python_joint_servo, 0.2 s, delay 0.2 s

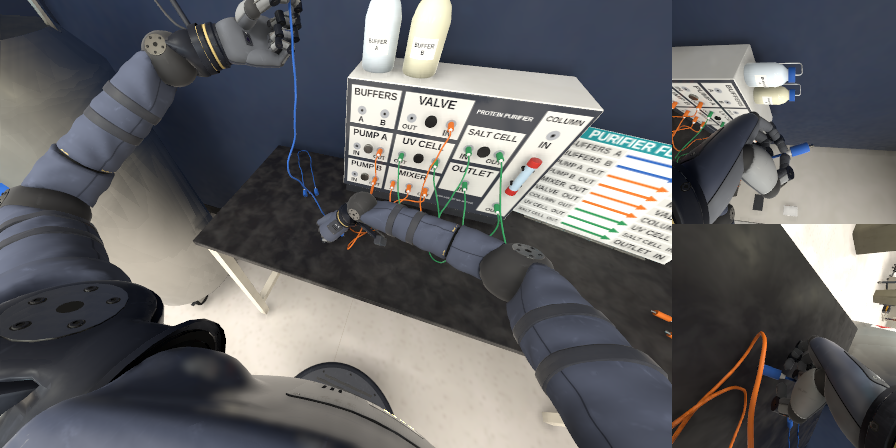R joints 68 -4 -94 65 -106 46 88, 543 193 26, 68 25 -69, -69 55 -47, 11, tips 17 28 106, 18 66 108, 6 43 74, -10 41 66, -21 39 60. L joints 52 70 -27 105 143 -32 78, 539 250 566, 5 -87 50, -91 17 38, 0, tips 18 -36 107, 20 -51 108, 6 -44 64, -10 -42 57, -22 -41 52. Torso joints 731. Base. Head 21 52. Camera 121 27 616, 58 22 -78, 36 -93 0
right.servo_j([1.187, -0.069, -1.644, 1.134, -1.842, 0.802, 1.529])
right.gripper.move(0.011)
right.move_thumb(0.017, 0.028, 0.106)
right.move_index(0.018, 0.066, 0.108)
right.move_middle(0.006, 0.043, 0.074)
right.move_ring(-0.010, 0.041, 0.066)
right.move_little(-0.021, 0.039, 0.060)
left.servo_j([0.908, 1.229, -0.472, 1.834, 2.499, -0.551, 1.362])
left.gripper.move(0.000)
left.move_thumb(0.018, -0.036, 0.107)
left.move_index(0.020, -0.051, 0.108)
left.move_middle(0.006, -0.044, 0.064)
left.move_ring(-0.010, -0.042, 0.057)
left.move_little(-0.022, -0.041, 0.052)
torso.move(0.731)
base.move(0.000, 0.000, 0.000)
head.move(0.365, 0.899)

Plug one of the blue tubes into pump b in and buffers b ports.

right.servo_j([1.187, -0.069, -1.644, 1.135, -1.842, 0.802, 1.529])
right.gripper.move(0.003)
right.move_thumb(0.017, 0.033, 0.106)
right.move_index(0.018, 0.058, 0.108)
right.move_middle(0.006, 0.043, 0.073)
left.move_thumb(0.018, -0.040, 0.104)
left.move_index(0.020, -0.047, 0.106)
left.move_little(-0.022, -0.042, 0.052)
